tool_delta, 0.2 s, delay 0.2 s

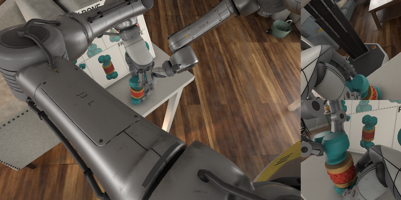R -12 672 455, -37 67 -65, -87 0 50, 10, tips 15 32 134, 18 67 135, 7 48 67, -11 46 60. L -13 558 447, 0 100 0, -62 -1 78, 30, tips 14 -25 134, 26 -71 136, 7 -72 136, -12 -47 60. Base. Camera 691, 5 84 54, 100 -6 0

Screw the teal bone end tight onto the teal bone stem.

R500500500500500500490t500517495i502483494m500499501r500499501 L498499476489497452512t499506499i500490499m500492499r500502505 B500500500
